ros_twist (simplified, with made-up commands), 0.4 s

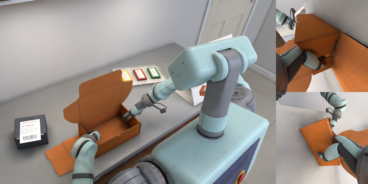R 467 -120 830, 39 18 -90, -3 98 18, 4, tips 13 35 102, 16 51 104, 3 52 104. L 487 98 830, 77 5 -63, -7 100 0, 0, tips 8 -30 104, 18 -39 104, 3 -40 104. Base. Camera -118 450 1669, 54 -56 -63, -66 -75 10

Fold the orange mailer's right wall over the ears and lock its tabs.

right_twist: {linear: {x: -0.002, y: -0.014, z: -0.018}, angular: {x: 0.00, y: 0.00, z: 0.00}}
right_gripper: {position: 0.000}
right_thumb: {thumb_x: -0.001, thumb_y: -0.002, thumb_z: 0.002}
right_index: {index_x: 0.000, index_y: 0.000, index_z: 0.000}
right_middle: {middle_x: 0.001, middle_y: -0.003, middle_z: -0.003}
left_twist: {linear: {x: 0.000, y: 0.001, z: 0.000}, angular: {x: 0.00, y: 0.00, z: 0.00}}
left_gripper: {position: 0.001}
left_thumb: {thumb_x: -0.002, thumb_y: 0.001, thumb_z: 0.002}
left_index: {index_x: 0.000, index_y: 0.000, index_z: 0.000}
left_middle: {middle_x: 0.000, middle_y: 0.000, middle_z: 0.000}
cmd_vel: {linear: {x: 0.000, y: 0.000}, angular: {z: 0.000}}
